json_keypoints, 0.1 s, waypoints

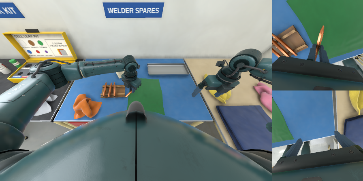R 360 -362 953, 0 0 -100, -1 -100 0, 110. L 446 26 873, 1 -1 -100, -64 -77 0, 13. Base. Head 0 54. Camera 102 0 1349, 58 0 -81, 0 -100 0
{"right": {"points": [359.6, -361.8, 1073.4, 360.2, -296.7, 953.4, 359.1, -426.7, 953.3]}, "left": {"points": [445.0, 27.4, 993.3, 435.2, 13.8, 873.3, 456.2, 39.2, 873.3]}, "base": [0.0, 0.0, 0.000], "head": [0.000, 0.948]}

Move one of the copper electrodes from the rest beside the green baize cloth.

{"right": {"points": [360.3, -361.4, 1073.6, 360.3, -296.4, 953.6, 360.3, -426.4, 953.5]}, "left": {"points": [430.8, 2.5, 994.1, 423.4, -4.6, 874.1, 439.2, 7.8, 874.1]}, "base": [-0.8, 0.1, 0.000], "head": [0.000, 0.945]}
